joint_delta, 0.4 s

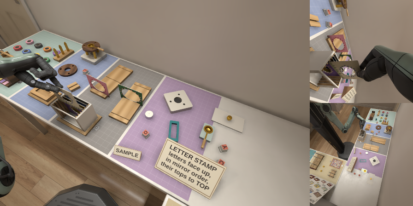R joints -34 7 131 -78 -108 -9, 464 -10 212, -10 -78 -62, 93 -29 22, 0, tips 19 46 149, 22 62 150, 8 54 75, -13 51 67. Torso joints 601. Base. Camera 155 -409 619, 61 9 -78, 20 -98 5

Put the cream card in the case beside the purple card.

R498498494501500508500t501511497i502491496m500499501r500499501
